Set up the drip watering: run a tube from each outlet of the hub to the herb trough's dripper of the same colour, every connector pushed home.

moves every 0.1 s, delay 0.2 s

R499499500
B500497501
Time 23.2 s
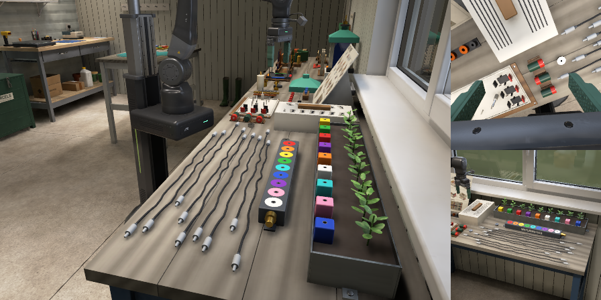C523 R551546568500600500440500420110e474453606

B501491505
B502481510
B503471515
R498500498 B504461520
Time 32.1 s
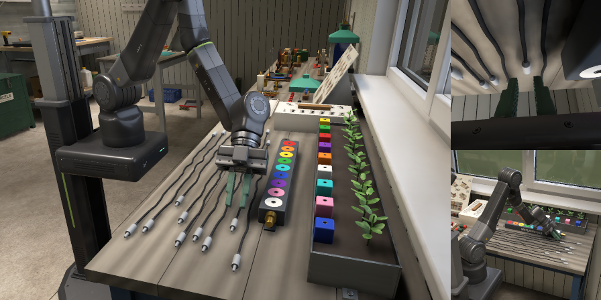C523 R504597398482570431597501475020e474483473

R498508497
R499504500
R500502501
hold
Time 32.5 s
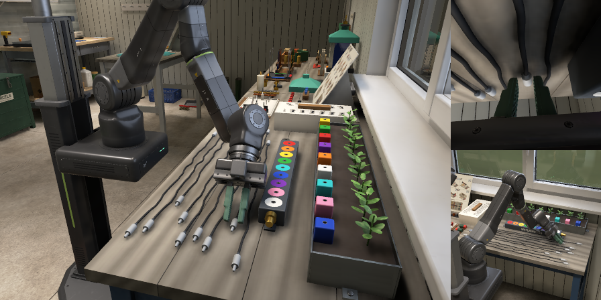C523 R503602395482570431597500475020e475486470

R499499501
R499499501500501499481
hold
R499499501500500500500
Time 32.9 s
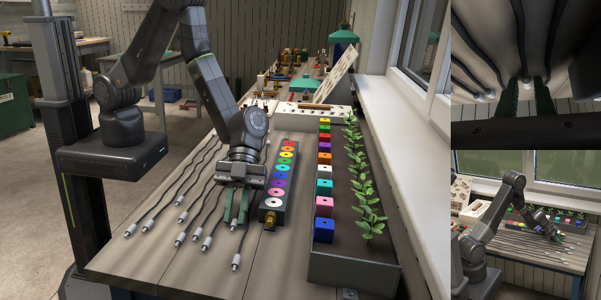C523 R503602395482570431597500475020e475486470

hold
hold
hold
R500499501
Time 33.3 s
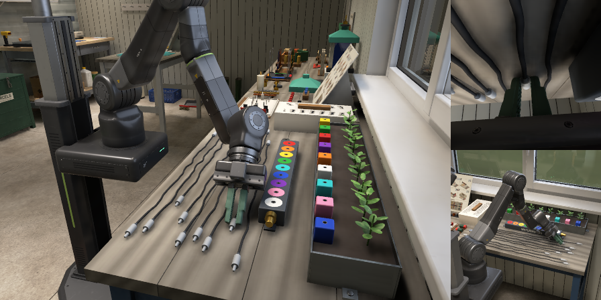C523 R503602395482571431597500475011e475486470

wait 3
R500488503501501500500
R501478505502502499500
R503472507506504498500
R504473509510508497500
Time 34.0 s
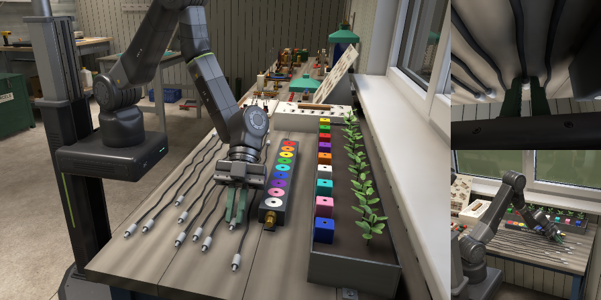C523 R503599396482571432597500474011e474483472

R506472511514511495500
R508473513518513494500
R509474515521515492500
R511476516522516489500
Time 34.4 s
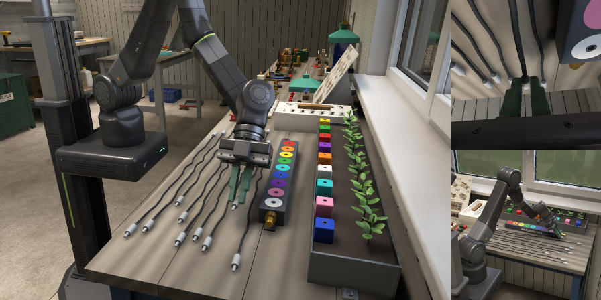C523 R506588399479582447593499462011e470477478

R511479517521517488500
R511482516520517487500
R511485516520517485500
R510487515519517484500
